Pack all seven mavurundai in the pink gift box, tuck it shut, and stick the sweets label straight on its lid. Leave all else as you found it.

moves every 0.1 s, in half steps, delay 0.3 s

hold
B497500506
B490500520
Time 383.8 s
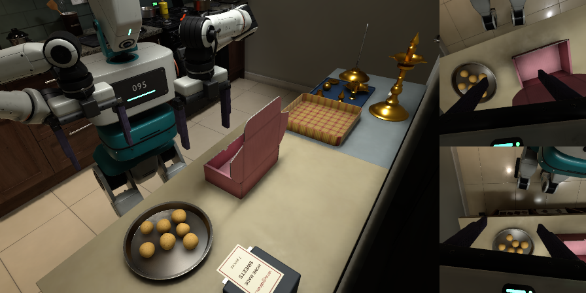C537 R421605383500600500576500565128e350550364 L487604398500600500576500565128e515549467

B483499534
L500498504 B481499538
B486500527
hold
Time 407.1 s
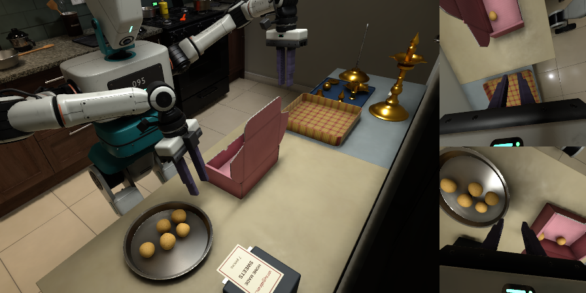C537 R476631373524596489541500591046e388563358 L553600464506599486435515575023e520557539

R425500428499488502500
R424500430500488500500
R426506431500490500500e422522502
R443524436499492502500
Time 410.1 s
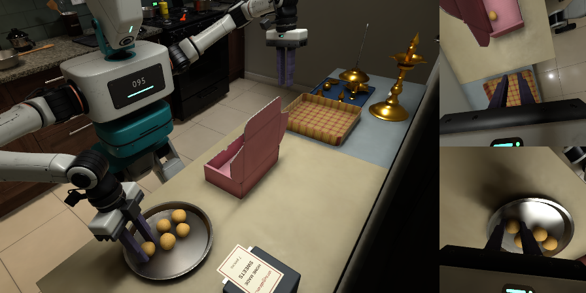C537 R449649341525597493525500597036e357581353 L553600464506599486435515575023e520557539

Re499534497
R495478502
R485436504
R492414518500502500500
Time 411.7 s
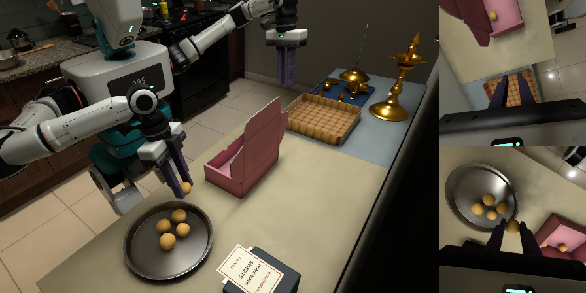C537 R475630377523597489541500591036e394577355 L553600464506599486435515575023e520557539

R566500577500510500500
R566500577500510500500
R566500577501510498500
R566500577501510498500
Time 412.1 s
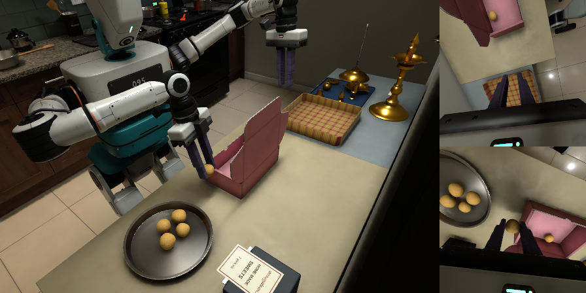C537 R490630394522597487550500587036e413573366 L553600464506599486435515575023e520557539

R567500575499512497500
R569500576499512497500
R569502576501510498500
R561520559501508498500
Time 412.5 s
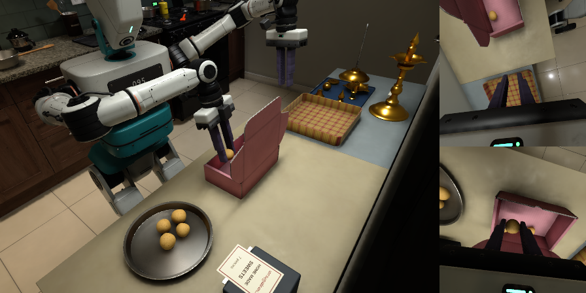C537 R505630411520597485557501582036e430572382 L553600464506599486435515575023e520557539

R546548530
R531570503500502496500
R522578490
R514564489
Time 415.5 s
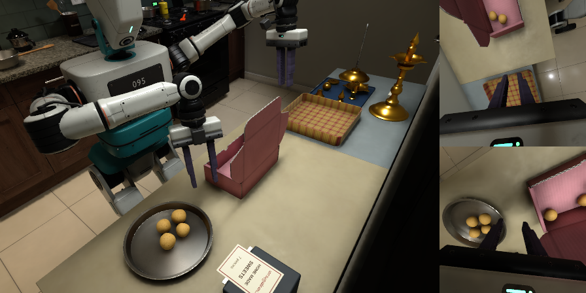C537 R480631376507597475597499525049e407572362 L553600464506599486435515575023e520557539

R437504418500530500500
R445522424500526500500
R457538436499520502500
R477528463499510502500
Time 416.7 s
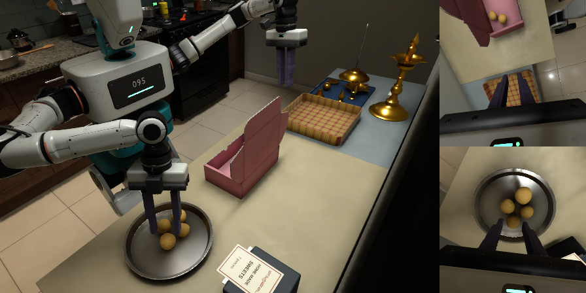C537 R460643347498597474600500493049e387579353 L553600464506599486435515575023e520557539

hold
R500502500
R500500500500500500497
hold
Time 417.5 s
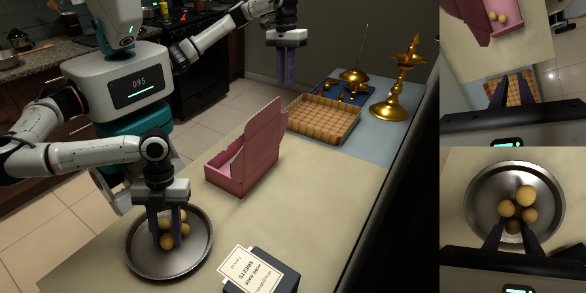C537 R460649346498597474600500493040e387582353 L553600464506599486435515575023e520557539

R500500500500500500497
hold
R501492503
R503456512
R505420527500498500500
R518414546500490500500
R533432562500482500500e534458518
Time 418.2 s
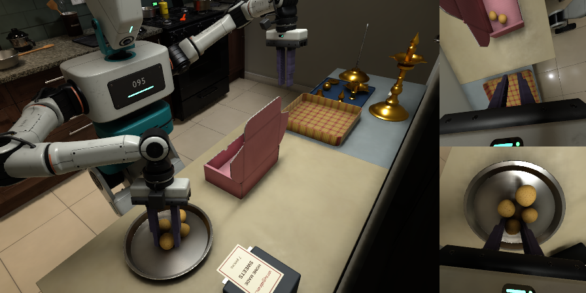C537 R460647346498597474600500493039e388580353 L553600464506599486435515575023e520557539

R550462574500474500500
R559486582500468500500
R564498585500464500500
R564500585500464500500
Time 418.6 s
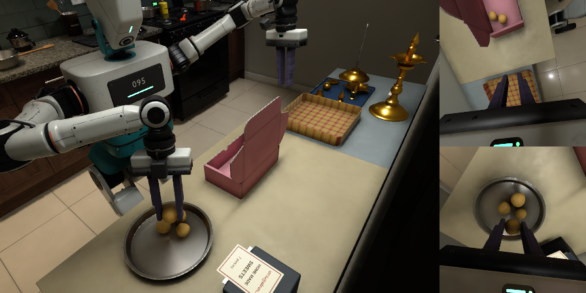C537 R466630357501597474600500503039e395572357 L553600464506599486435515575023e520557539

R565500587500464500500
R565500587503464499500
R564500585503464499500
R564500585500464500500
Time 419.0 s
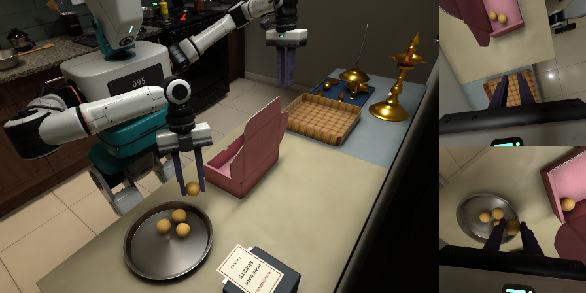C537 R480630376507596475595500530039e409571363 L553600464506599486435515575023e520557539

R564500587498464499500
R564500587501464498500
R564502587501464498500
R562508581501466498500
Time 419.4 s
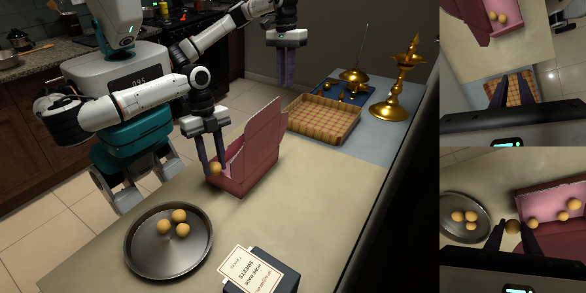C537 R495630396513597478584501555039e423571374 L553600464506599486435515575023e520557539

R550534554501474498500
R538560522501486498500
R527576499
R519576491
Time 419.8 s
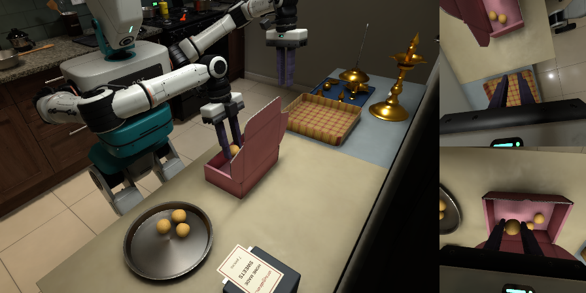C537 R509631414519597483566500575039e433574385 L553600464506599486435515575023e520557539

R510552492
R504522495500498500508
R502506496
hold
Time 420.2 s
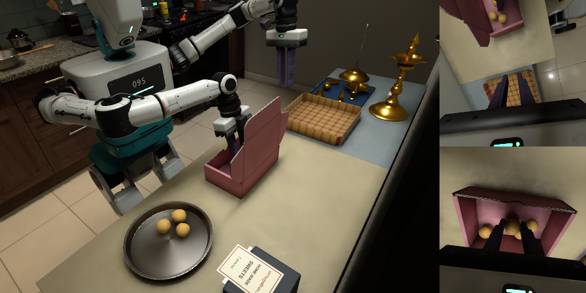C537 R514647414519597484564500577039e436582387 L553600464506599486435515575023e520557539

hold
hold
hold
R490456507
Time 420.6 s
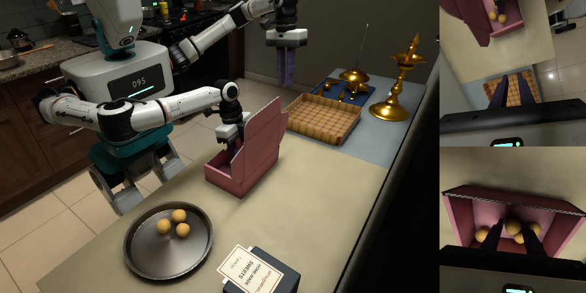C537 R514649413520597484563500578047e436582386 L553600464506599486435515575023e520557539

R480416510
R466416493500502500497
R453440467500504500497
R444468439500506500500
R437492422499508502500
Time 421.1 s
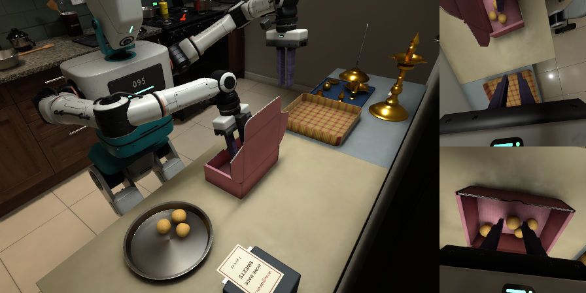C537 R511637414520597484563500578047e433575384 L553600464506599486435515575023e520557539

R435502417501508503500
R436502415501508503500
R436500415500508500500
R437502416499508502500
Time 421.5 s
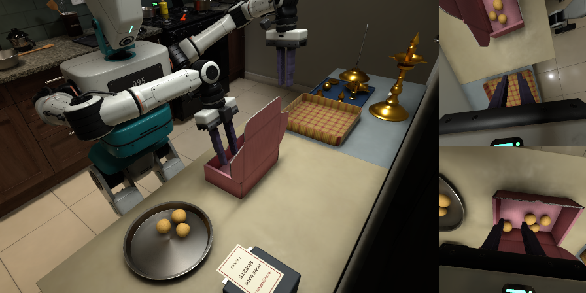C537 R498631400520596483567500575044e420573370 L553600464506599486435515575023e520557539

R437502416499508502500
R437502416499508502500
R436500415499508502500
R438504419499506502500
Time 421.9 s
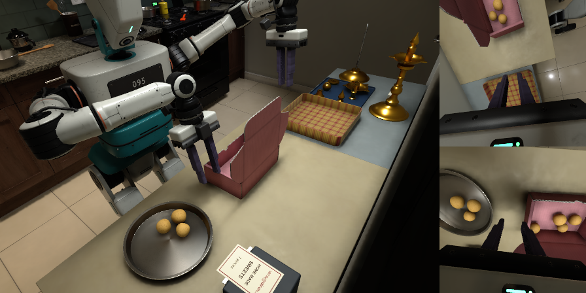C537 R484631382519596482571500571044e402575359 L553600464506599486435515575023e520557539

R450524426499506502500
R467542438
R484532464500502500500
R495510487500502500500
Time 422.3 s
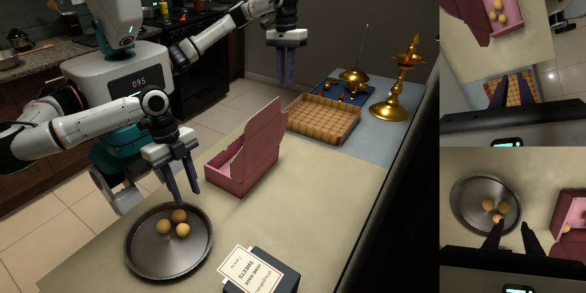C537 R470632363518596481574500567044e386578353 L553600464506599486435515575023e520557539

Re504492502
hold
hold
R505530494
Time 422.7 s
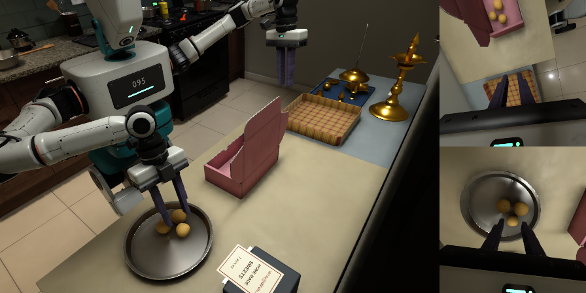C537 R467638357517597480576500565044e383580352 L553600464506599486435515575023e520557539

R512556488
R510554487
R506536492500500500497
R503520497
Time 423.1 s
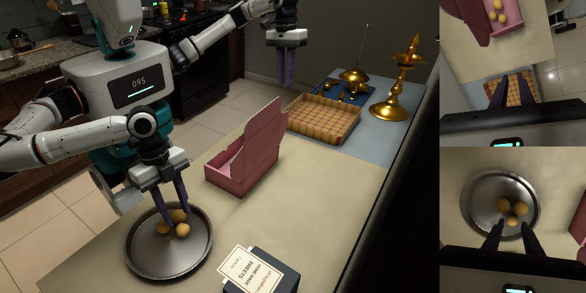C537 R468642356517597480576500565044e384582352 L553600464506599486435515575023e520557539

R503508499
hold
R500500500500500500497
hold
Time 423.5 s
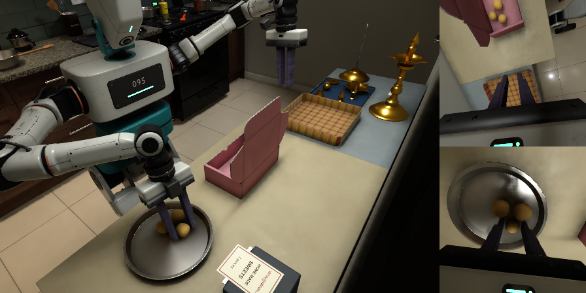C537 R469649354517597480576500565044e385585352 L553600464506599486435515575023e520557539

R500500500500500500497
hold
R500500500500500500497
hold
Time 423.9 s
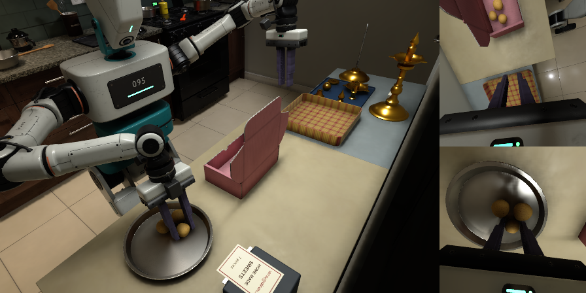C537 R469649354517597480576500565036e385585352 L553600464506599486435515575023e520557539

R500500500500500500497
hold
R499492502
R493456510
R490418522
R505412542500498500500
R524432562500494500500
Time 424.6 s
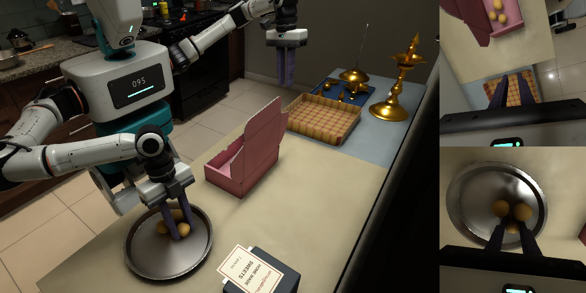C537 R469647355517597480576500565035e384583352 L553600464506599486435515575023e520557539

R544462577500492500500
R558488584500492500500e573476527
R564498587500492500500
R564500587500490500500
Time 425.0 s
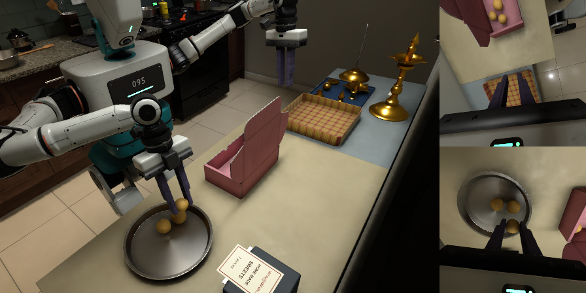C537 R472631366518596481574500568035e392576355 L553600464506599486435515575023e520557539

R564500587500490500500
R564502587500490500500
R564502587501492498500
R562506581501492498500
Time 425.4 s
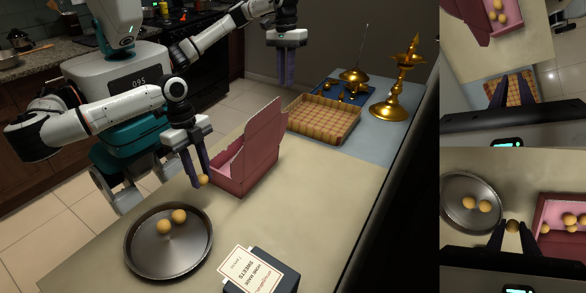C537 R486630385518597482569501572035e410573364 L553600464506599486435515575023e520557539

R552532555501492498500
R539562525
R526578501
R520576490
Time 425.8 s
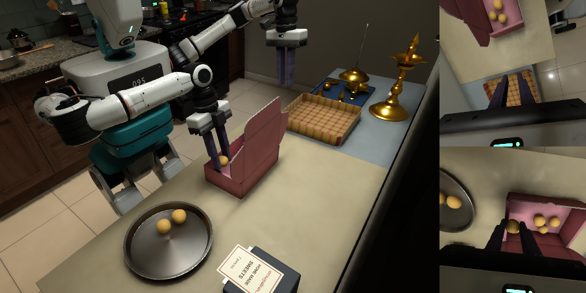C537 R500632403519597483564501577035e425574375 L553600464506599486435515575023e520557539

R510552492
R504524495500500500508
hold
hold
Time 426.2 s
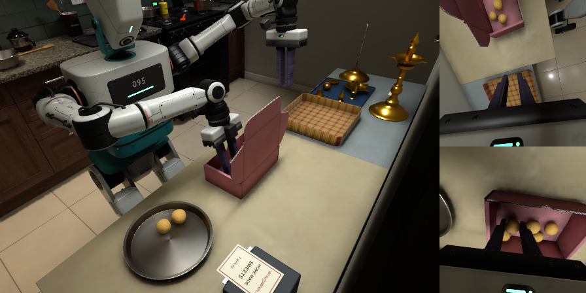C537 R505648403520597484563500577035e428581376 L553600464506599486436515575023e520557539

R500500500
hold
hold
hold
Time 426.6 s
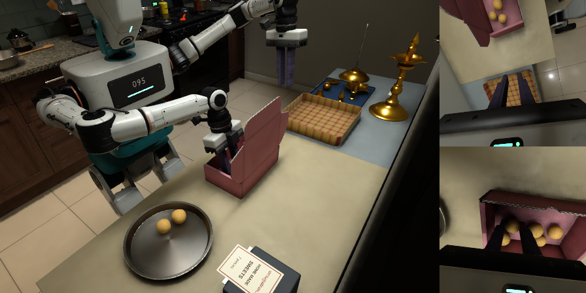C537 R506649403520597484563500577043e428582376 L553600464506599486435515575023e520557539

hold
R490456507
R481414513500500500506
R472408507500506500500
R467424496500514500500
R465456480500526500500
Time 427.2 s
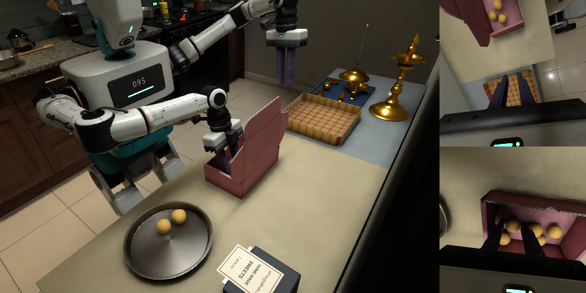C537 R504643404520597484563500577043e427577376 L553600464506599486435515575023e520557539

R462486467500532500500
R462502458500534500500
R462504458502536501500
R461504460501536503500
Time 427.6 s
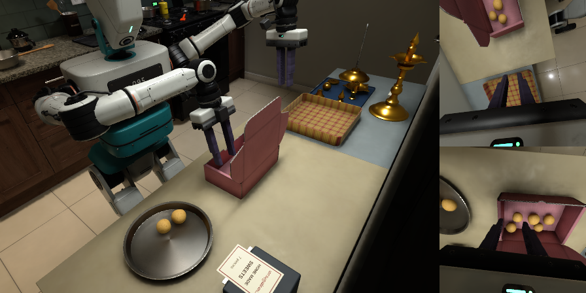C537 R497629402518596481574500567049e422571373 L553600464506599486435515575023e520557539

R461504460499536502500
R462504458500536500500
R462502458500536500500
R461502460499534502500
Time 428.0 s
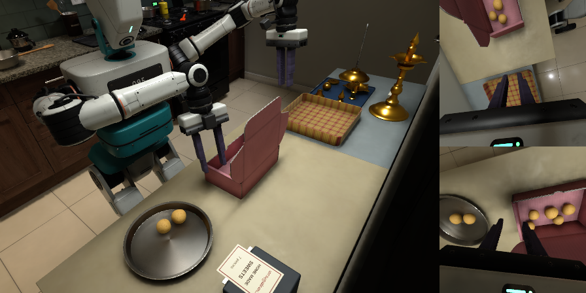C537 R488630392512597477589500545049e416571368 L553600464506599486435515575023e520557539

R460502462499534502500
R461504460500536500500
R461504460500536500500
R463504461500536500500
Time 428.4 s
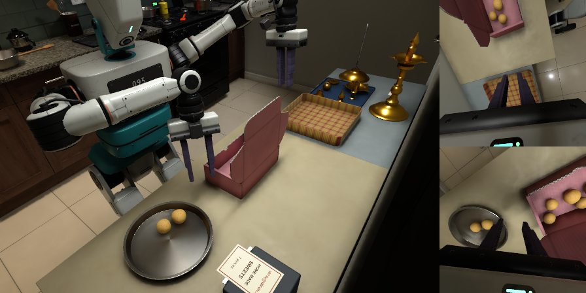C537 R480630383505597475598500519049e410571364 L553600464506599486435515575023e520557539

R463506461500534500500
R464524459499532502500
R467540461499526502500
R482530476500514500500
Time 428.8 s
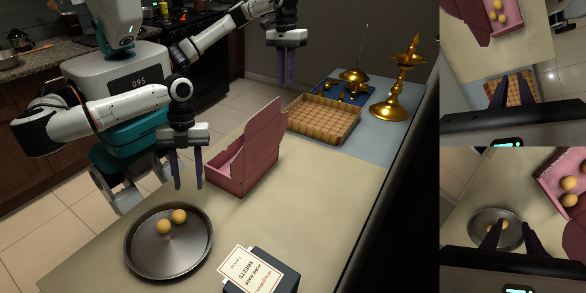C537 R471631375498597474600499491049e403572360 L553600464506599486435515575023e520557539

R494508493
hold
hold
R499530493
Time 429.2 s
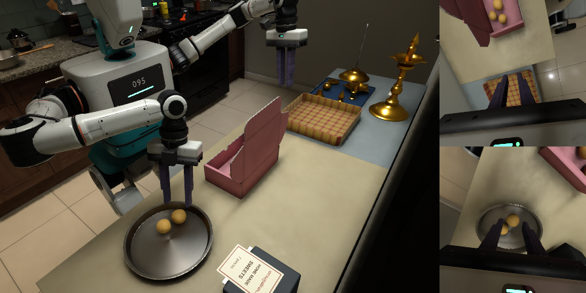C537 R466637368494597475597500476049e400575358 L553600464506599486435515575023e520557539

R500556487
R498554486e495516496
R498536490500500500497e499512497
R500520496e499510497
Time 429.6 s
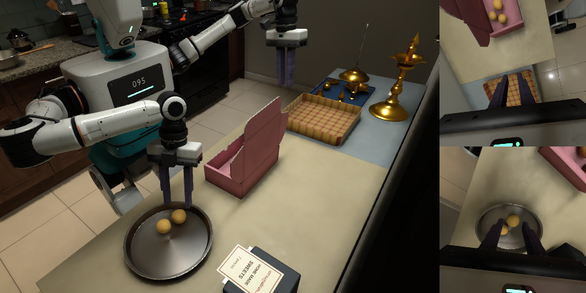C537 R465642367494597475597500476049e399578357 L553600464506599486435515575023e520557539

R501510498
R500502500500500500497
hold
R500500500500500500497
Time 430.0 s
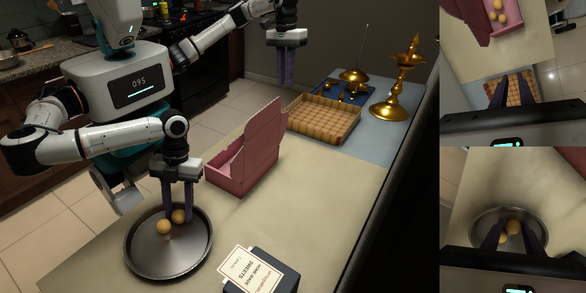C537 R465649365494597475597500476046e399579357 L553600464506599486436515575023e520557539

hold
R500500500500500500497
hold
R500500500500500500497
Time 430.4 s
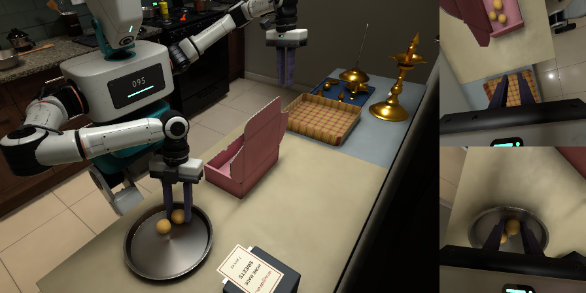C537 R465649365494597475597500476040e399579357 L553600464506599486435515575023e520557539

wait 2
R504456511
R508416526500498500500
R522412543500488500500
R534432555500478500500
R541460563500470500500
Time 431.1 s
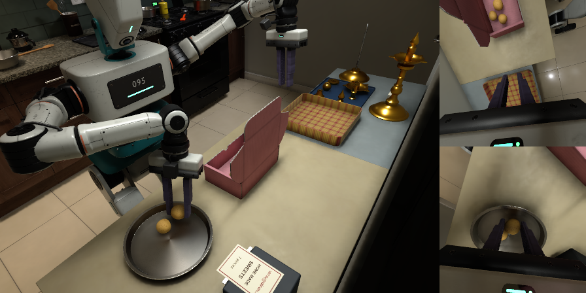C537 R466639368494597475597500477040e400575358 L553600464506599486435515575023e520557539

R543486564500466500500
R546498563500464500500
R547500561500464500500
R546500563500464500500
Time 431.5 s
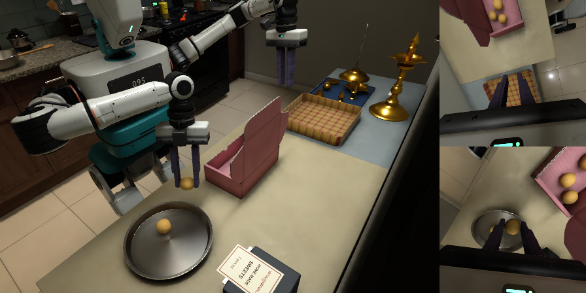C537 R475630381499597474600500498040e409570364 L553600464506599486435515575023e520557539

R546500563500464500500
R546500563501464498500
R546500563501464498500
R546500563500464500500
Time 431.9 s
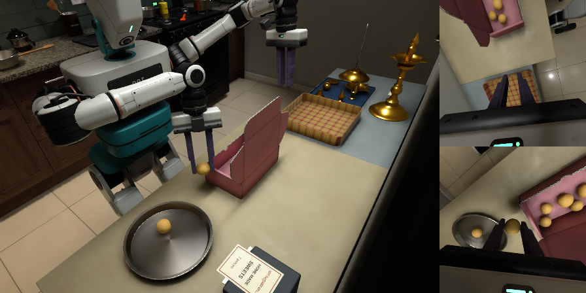C537 R485630395506597475597501526040e419570370 L553600464506599486435515575023e520557539

R548500564500464500500
R546500563501464498500
R545500565501464498500
R545502565500464500500
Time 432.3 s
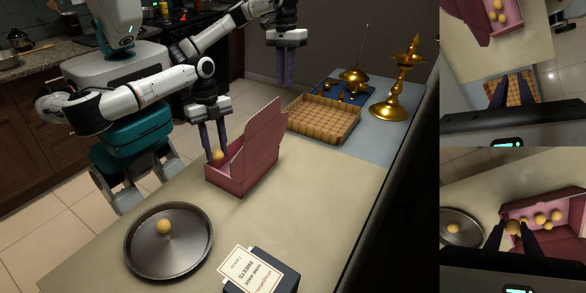C537 R495630409513597477586501551040e427570379 L553600464506599486435515575023e520557539

R545508560500466500500
R539534540501474498500
R532562517501484498500
R525576498
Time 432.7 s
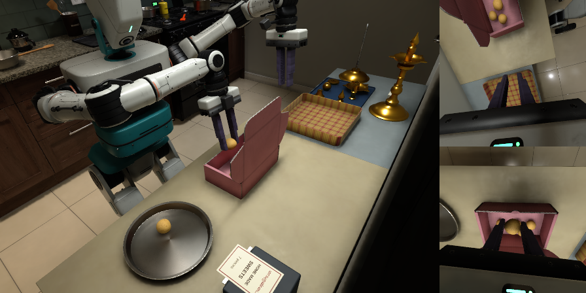C537 R506631423518597482569501573040e435571389 L553600464506599486435515575023e520557539

R518576490
R511550490
R504522495501500498508
R501506498
